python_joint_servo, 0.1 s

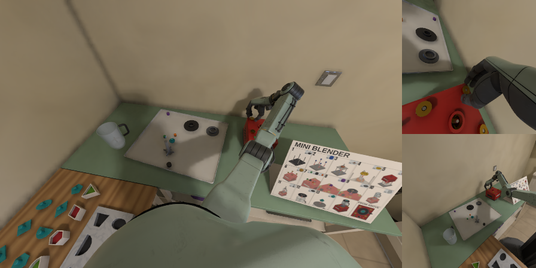R joints 66 60 55 34 -96 -57, 488 -616 157, 0 0 -100, 100 0 0, 30, tips 20 31 148, 31 80 150, 8 81 150, -14 48 80. Torso joints 586. Base. Head -29 49. Camera 98 -38 713, 57 -31 -76, -48 -88 0
arm.servo_j([1.149, 1.045, 0.952, 0.586, -1.680, -0.991])
arm.gripper.move(0.030)
arm.move_thumb(0.020, 0.031, 0.148)
arm.move_index(0.031, 0.080, 0.150)
arm.move_middle(0.008, 0.081, 0.150)
arm.move_ring(-0.014, 0.048, 0.080)
torso.move(0.586)
base.move(0.000, 0.000, 0.000)
head.move(-0.499, 0.861)

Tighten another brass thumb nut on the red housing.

arm.servo_j([1.155, 1.131, 0.769, 0.631, -1.697, -1.185])
arm.gripper.move(0.031)
arm.move_thumb(0.019, 0.031, 0.148)
arm.move_index(0.031, 0.081, 0.150)
